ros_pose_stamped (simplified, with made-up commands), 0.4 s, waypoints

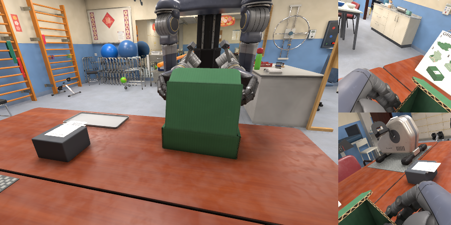R 468 -108 893, 78 26 -57, 36 -93 8, 0, tips 20 41 124, 27 55 127, 4 51 125, -12 47 120, -27 49 109. L 476 119 897, 75 -32 -58, -44 -89 -9, 0, tips 17 -40 124, 20 -55 125, 5 -52 126, -12 -48 120, -27 -50 109. Base. Camera 1011 25 1052, -90 -23 -38, -24 97 -2
right_pose: {position: {x: 0.4682, y: -0.1080, z: 0.8932}, orientation: {x: -0.867, y: -0.182, z: -0.460, w: 0.051}}
right_gripper: {position: 0.0000}
right_thumb: {thumb_x: 0.0201, thumb_y: 0.0405, thumb_z: 0.1240}
right_index: {index_x: 0.0270, index_y: 0.0554, index_z: 0.1265}
right_middle: {middle_x: 0.0043, middle_y: 0.0510, middle_z: 0.1247}
right_ring: {ring_x: -0.0121, ring_y: 0.0466, ring_z: 0.1198}
right_little: {little_x: -0.0273, little_y: 0.0494, little_z: 0.1095}
left_pose: {position: {x: 0.4756, y: 0.1188, z: 0.8966}, orientation: {x: 0.859, y: -0.222, z: 0.456, w: 0.068}}
left_gripper: {position: 0.0000}
left_thumb: {thumb_x: 0.0173, thumb_y: -0.0403, thumb_z: 0.1238}
left_index: {index_x: 0.0200, index_y: -0.0554, index_z: 0.1253}
left_middle: {middle_x: 0.0045, middle_y: -0.0516, middle_z: 0.1257}
left_ring: {ring_x: -0.0118, ring_y: -0.0481, ring_z: 0.1204}
left_little: {little_x: -0.0271, little_y: -0.0499, little_z: 0.1091}
base: {forward: 0.0000, left: 0.0000, turn_left: 0.000}

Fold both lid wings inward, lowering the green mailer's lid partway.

right_pose: {position: {x: 0.4408, y: -0.0997, z: 0.8520}, orientation: {x: -0.810, y: -0.212, z: -0.546, w: 0.032}}
right_thumb: {thumb_x: 0.0171, thumb_y: 0.0665, thumb_z: 0.1120}
right_index: {index_x: 0.0189, index_y: 0.0334, index_z: 0.1175}
right_middle: {middle_x: 0.0045, middle_y: 0.0483, middle_z: 0.1234}
right_ring: {ring_x: -0.0121, ring_y: 0.0465, ring_z: 0.1199}
left_pose: {position: {x: 0.4495, y: 0.1162, z: 0.8523}, orientation: {x: 0.802, y: -0.242, z: 0.544, w: 0.049}}
left_thumb: {thumb_x: 0.0155, thumb_y: -0.0645, thumb_z: 0.1128}
left_index: {index_x: 0.0197, index_y: -0.0390, index_z: 0.1183}
left_middle: {middle_x: 0.0045, middle_y: -0.0426, middle_z: 0.1208}
left_ring: {ring_x: -0.0118, ring_y: -0.0471, ring_z: 0.1204}
left_little: {little_x: -0.0272, little_y: -0.0499, little_z: 0.1091}
base: {forward: 0.0001, left: -0.0001, turn_left: 0.000}
